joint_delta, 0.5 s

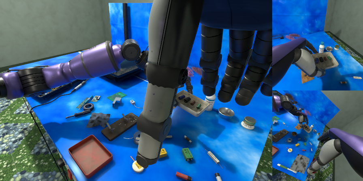R joints 132 48 -78 118 88 -98 70, 673 -255 366, 0 0 -100, 100 0 0, 168, tips 26 -18 216, 37 182 218, 7 183 219, -22 184 213, -49 181 180. L joints 87 12 -55 62 60 -57 50, 1078 -42 109, -1 -61 -80, -100 4 -2, 69, tips 26 -17 218, 26 -146 219, 11 -79 109, -18 -75 98, -39 -73 89. Torso joints 210. Camera 480 -330 516, 60 62 -51, 71 -70 -1

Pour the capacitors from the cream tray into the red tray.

R499500498501499500501500 L466608562644637437424485t502462496i503537496m500500500r500500500l501500501 T501
